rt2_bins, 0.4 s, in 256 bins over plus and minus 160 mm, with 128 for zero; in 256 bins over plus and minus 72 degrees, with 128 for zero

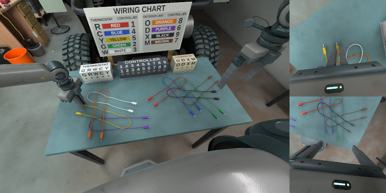R 331 -491 254, 0 0 -100, 0 -100 0, 128. L 597 204 19, 0 0 -100, 88 -47 0, 11. Base. Camera 123 -25 630, 55 -18 -82, -32 -95 0

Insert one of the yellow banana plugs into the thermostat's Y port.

0 128 128 128 128 128 128 0 128 128 125 128 128 128 204 128 128 128
